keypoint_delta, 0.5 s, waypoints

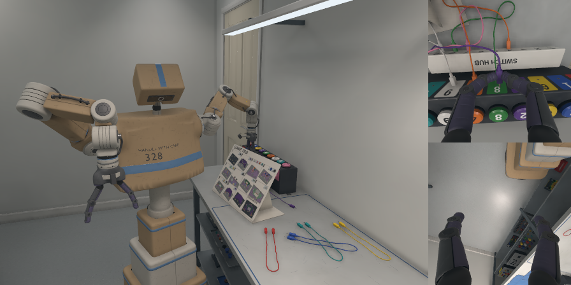R -314 429 812, 0 100 0, 80 0 60, 126, tips 0 -74 146, 0 74 147. L 230 537 1767, 0 100 4, -29 -4 96, 4, tips 0 10 144, 0 -10 145. Base. Camera 699, 0 25 97, 100 0 0

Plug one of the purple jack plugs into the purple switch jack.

R500500500500500500500500500 L491549557501500488499499496t500468478i500545464 B500500500
